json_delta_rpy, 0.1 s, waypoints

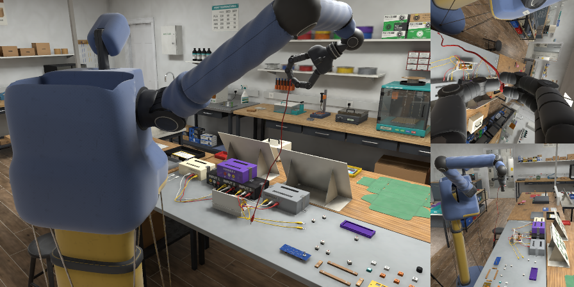R 324 -660 734, 22 80 -56, 14 54 83, 1, tips 0 -15 159, 15 4 160, -15 12 160. Base. Camera -1071 -642 890, 93 19 -30, 20 -98 -1

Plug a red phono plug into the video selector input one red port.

{"arm": {"position": {"x": 1.8, "y": 26.1, "z": -1.3}, "rotation": {"roll": 0.1, "pitch": 0.1, "yaw": -1.2}, "grip": 0.00, "thumb": {"thumb_x": 0.0, "thumb_y": 4.0, "thumb_z": -2.3}, "index": {"index_x": 0.0, "index_y": -2.0, "index_z": -1.0}, "middle": {"middle_x": 0.0, "middle_y": -1.7, "middle_z": -1.5}}, "base": {"forward": 0.0, "left": -0.1, "turn_left": 0.0}}
